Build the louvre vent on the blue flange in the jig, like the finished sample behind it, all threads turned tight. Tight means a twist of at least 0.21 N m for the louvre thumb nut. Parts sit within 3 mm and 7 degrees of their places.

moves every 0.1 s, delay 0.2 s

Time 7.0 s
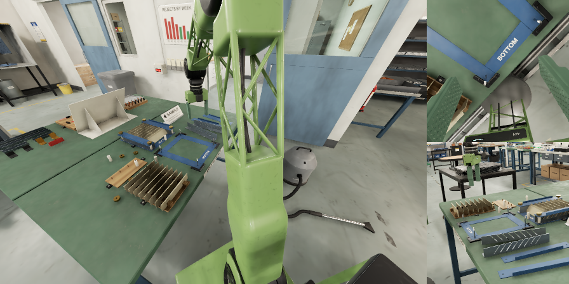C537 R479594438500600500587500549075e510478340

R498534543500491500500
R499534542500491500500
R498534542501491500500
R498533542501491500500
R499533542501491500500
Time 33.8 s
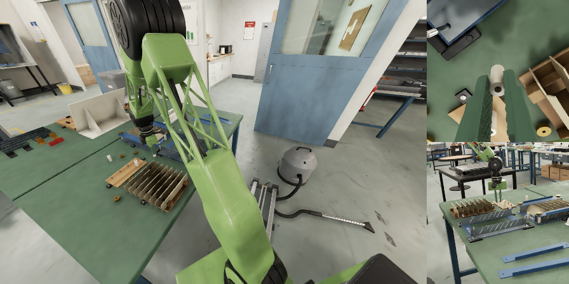C537 R413639409500600500569500428014e467493348

R550497523500495500500
R552501524500494500500
R552500524500494499500
R551500525500494499500
R551500525500494500500
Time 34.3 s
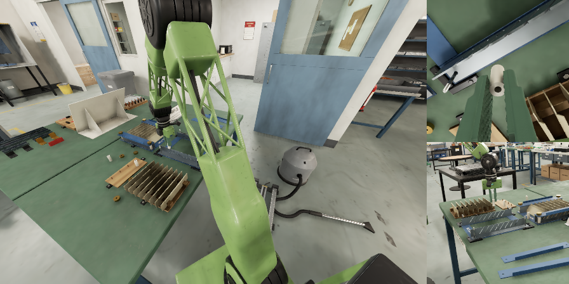C537 R439633421499600500576500435014e484489352

R552499524501494500500
R552500524501494499500
R551500524500494499500
R551500525500494499500
R551500524500494500500
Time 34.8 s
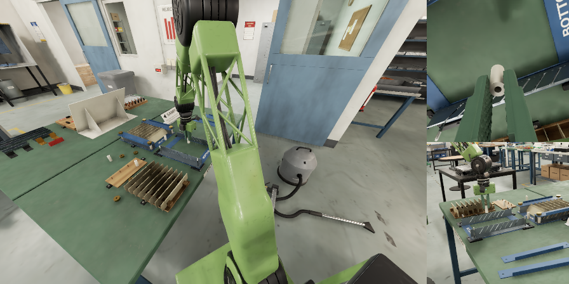C537 R467633434500600500583500444014e499488359

R551500524500494500500
R549501524500494499500
R545501522501494499500
R534503516501496500500
R521504510500498500500
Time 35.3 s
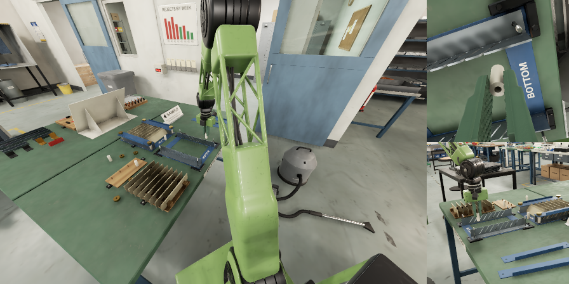C537 R492633446500600499588500453014e510490365

R509503505
R503501501
hold
hold
R499500500
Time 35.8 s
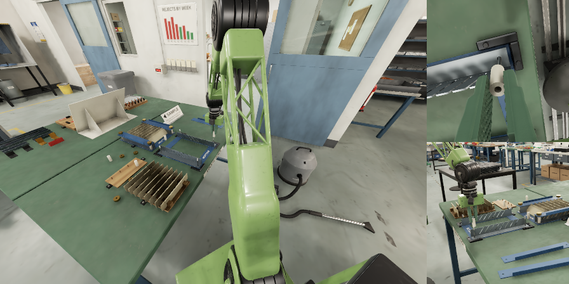C537 R502635451500600500590500457014e516491368

R499501498
R498502496
R498502495
R498502495
R499503496
R499504498
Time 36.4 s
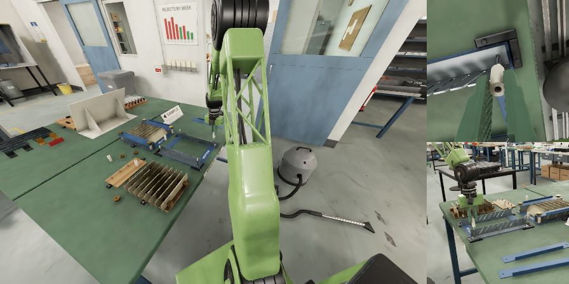C537 R502635449500600500590500457014e515491368

R500506499
R500506500
R500505500
hold
hold
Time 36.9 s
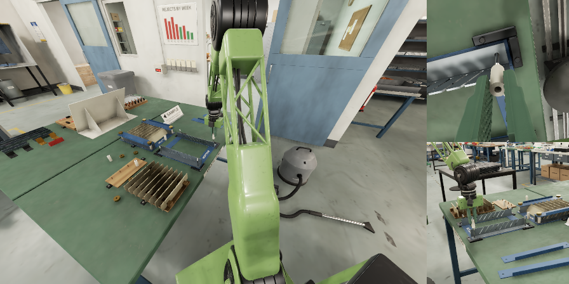C537 R501638448500600500590500457014e515492369

hold
R500509500
R500518500
R500523500
R500521500
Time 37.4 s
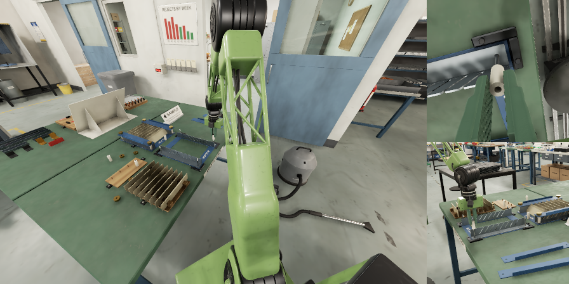C537 R501641448500600500590500457014e514494371

R500517500
R500512500
R500507500
R500504500
hold
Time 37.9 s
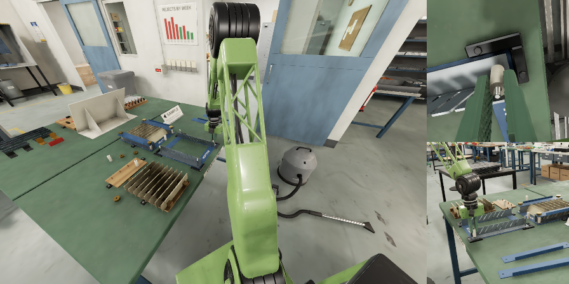C537 R501650448500600500590500457014e514497376

R500501500
hold
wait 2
R500500500500500500511
hold
hold
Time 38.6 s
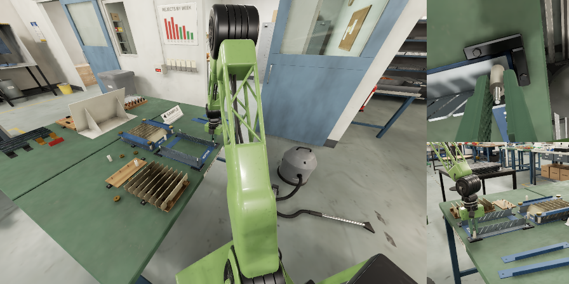C537 R501651448500600500590500457014e513497377

hold
R500496500
R500491500
R500484500
R500477500
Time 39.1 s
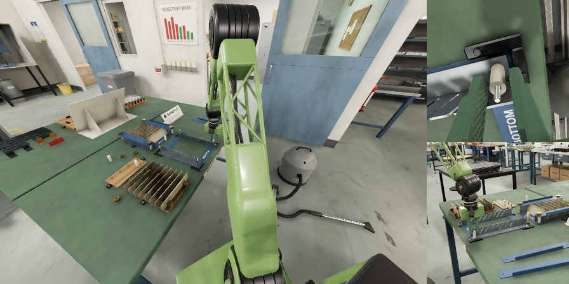C537 R501649448500600500590500457025e514497376

R491475501
R474479504
R459486507500499500505
R452493508
R449497508
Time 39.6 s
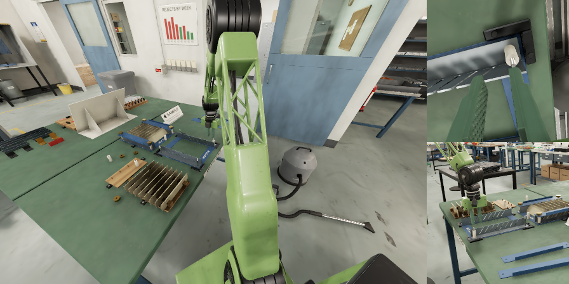C537 R491638450500600500591500458026e509493370

R447498508
R448497508
R448498508
R448499508
R448497508500499500500
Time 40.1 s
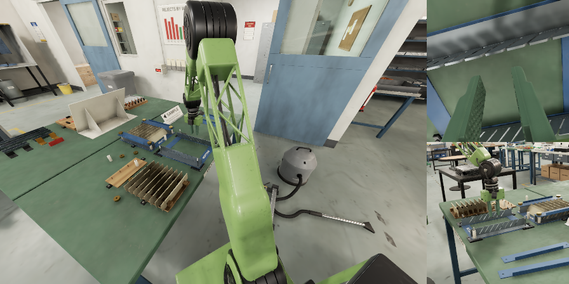C537 R463637454500600500591500458030e494498372

R449498509
R448498509
R448498508
R448498508
R450498508501499501500
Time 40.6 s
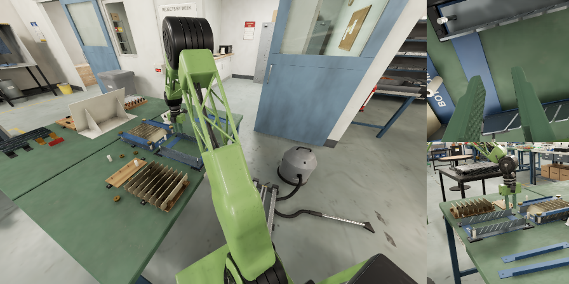C537 R435635459501600499591499458030e479505375

R453498508
R461498506
R472499505
R485499502
R494500501
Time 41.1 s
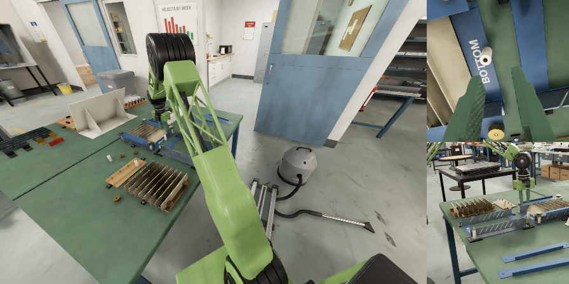C537 R413634462500600500591500459030e466513378

hold
R500500500
hold
R501504501500500500497
R501513502
R502522504
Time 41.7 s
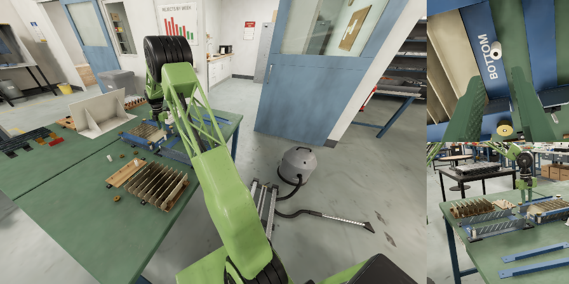C537 R411634463500600500591500459030e465513378

R502528505
R502528505
R501524503
R500517501
R500512500
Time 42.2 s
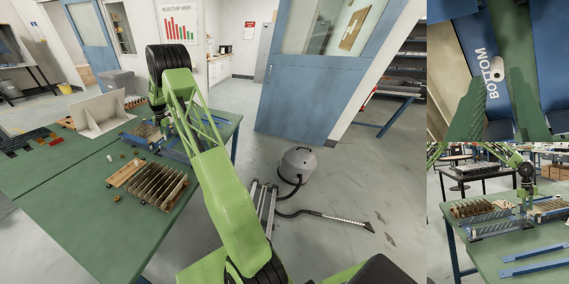C537 R412648465500600500591500459027e463520384

R500508500
hold
hold
R500500500500500500473
hold
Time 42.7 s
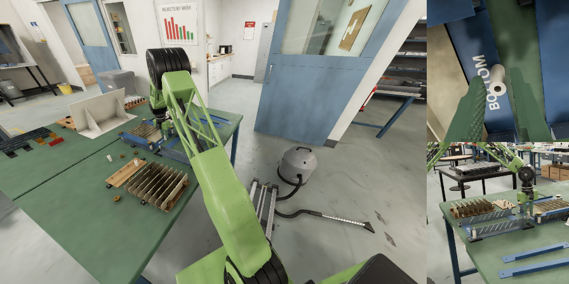C537 R412651465500600500591500459027e462521385

hold
hold
hold
hold
hold
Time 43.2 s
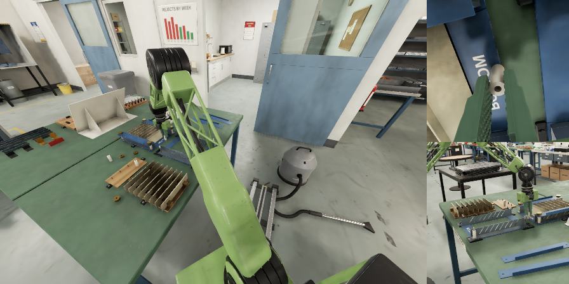C537 R412651465500600500591500459015e462521385

hold
R500492500
R500484500
R500474499
R502468501
R512465507
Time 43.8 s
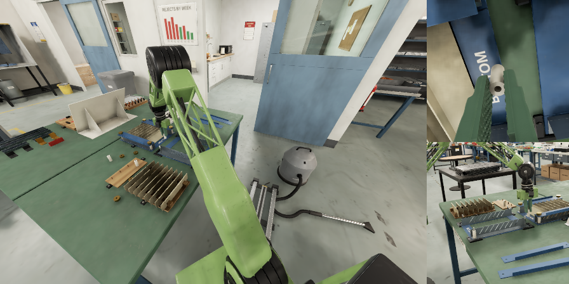C537 R412645465500600500591500459014e464519383

R523471514
R534484520499501500500
R540494523
R542500525500501500500
R539501523
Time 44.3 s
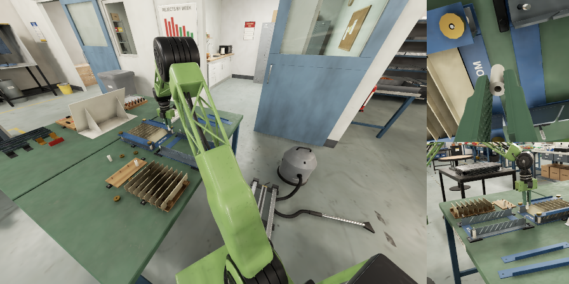C537 R426633473500600500591500458014e473514384

R528503516500501499500
R517505510
R507503504
R503501501
hold
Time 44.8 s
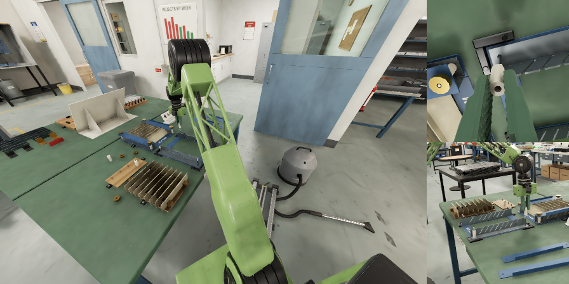C537 R439635480500600499590500457014e480515388

hold
hold
R499500498
R498501496
R497502495
R497502495
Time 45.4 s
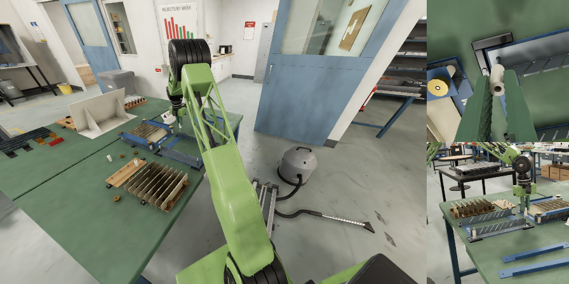C537 R439635480500600500590500457014e480515388

R499503497
R500504499
R500506500
R500506500
R500504500
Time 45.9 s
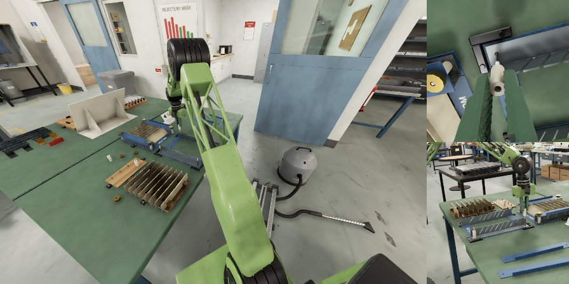C537 R438637478500600500590500457014e479515388

hold
hold
R500509500
R500519500
R500524500
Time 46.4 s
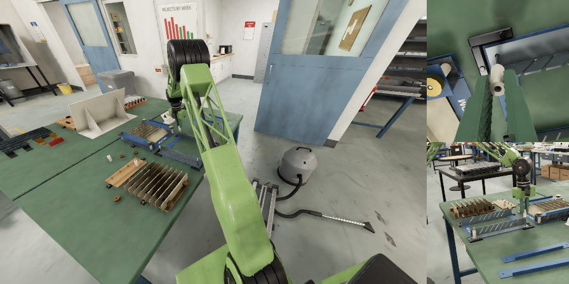C537 R438638478500600500590500457014e479516389

R500521500501500501500
R500516500
R500511500
R500507500
R500504500
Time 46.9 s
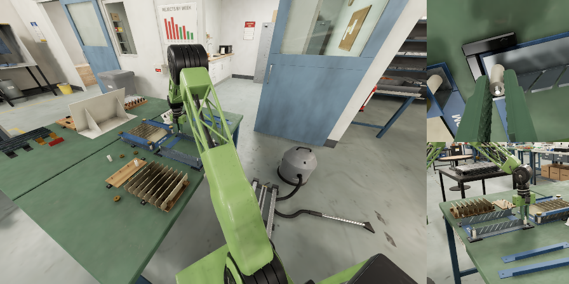C537 R438648478499600500590501457014e478519391

R500502500
hold
R500501500
hold
hold
